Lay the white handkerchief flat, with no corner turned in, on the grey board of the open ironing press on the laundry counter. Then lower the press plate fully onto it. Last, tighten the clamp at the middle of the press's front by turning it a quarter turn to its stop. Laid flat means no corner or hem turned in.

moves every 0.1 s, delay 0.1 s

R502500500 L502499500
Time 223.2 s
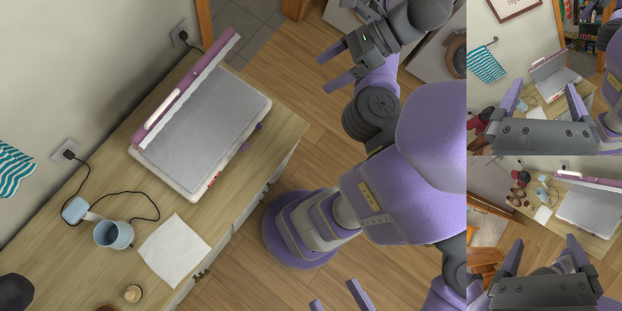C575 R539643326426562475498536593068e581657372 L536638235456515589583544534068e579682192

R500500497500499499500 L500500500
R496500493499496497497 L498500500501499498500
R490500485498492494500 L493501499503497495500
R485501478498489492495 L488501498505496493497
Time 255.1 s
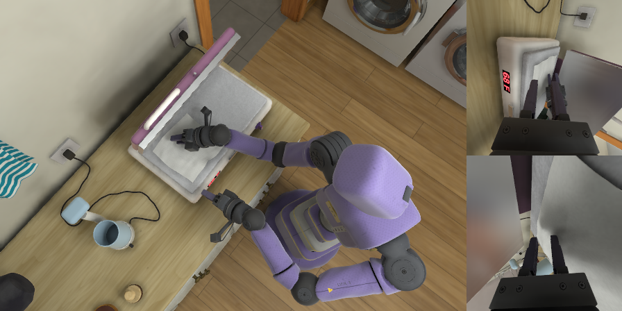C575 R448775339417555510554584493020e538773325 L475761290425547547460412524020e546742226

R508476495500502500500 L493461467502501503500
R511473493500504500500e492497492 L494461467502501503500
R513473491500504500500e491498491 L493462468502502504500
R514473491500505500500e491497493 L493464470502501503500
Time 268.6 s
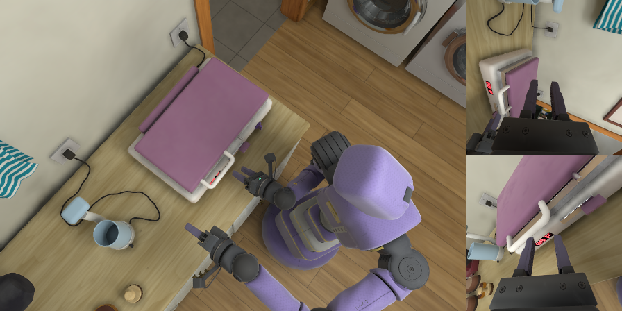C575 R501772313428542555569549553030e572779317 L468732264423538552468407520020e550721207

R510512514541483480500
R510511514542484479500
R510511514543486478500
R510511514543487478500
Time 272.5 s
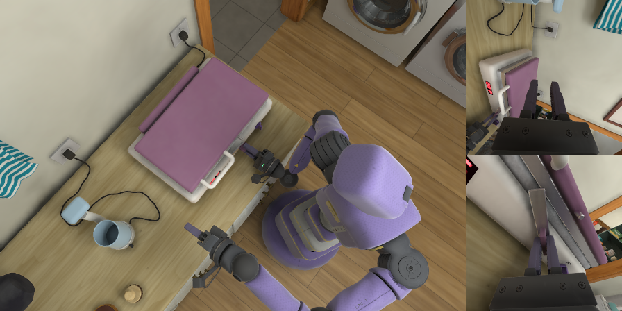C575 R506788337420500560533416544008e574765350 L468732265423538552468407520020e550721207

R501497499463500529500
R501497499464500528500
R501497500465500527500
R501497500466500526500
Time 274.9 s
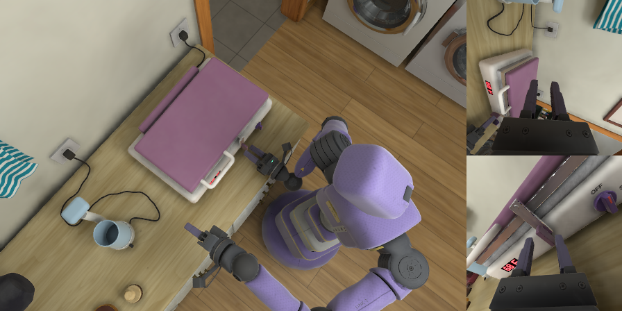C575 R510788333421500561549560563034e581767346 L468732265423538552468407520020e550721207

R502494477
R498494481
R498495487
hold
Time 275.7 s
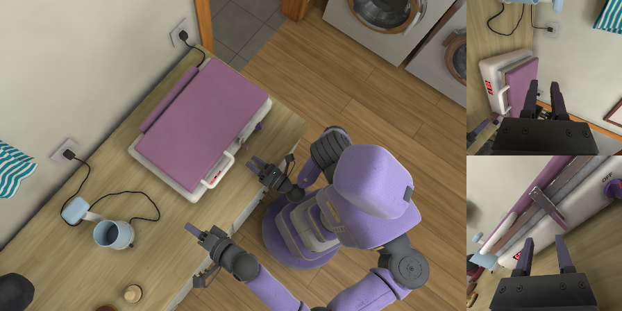C575 R511785324421500561549560563034e581771339 L468732265423538552468407520020e550721207

hold
hold
hold
hold
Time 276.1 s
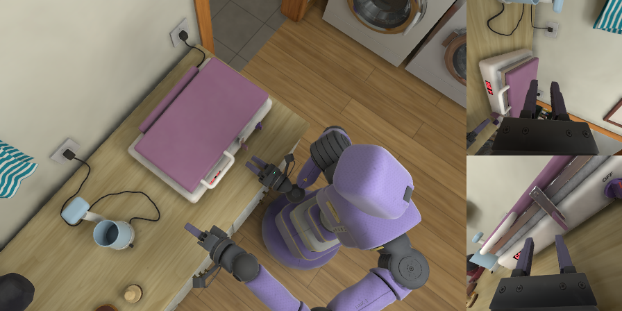C575 R511785324421500561549560563034e581771339 L468732265423538552468407520020e550721207

done
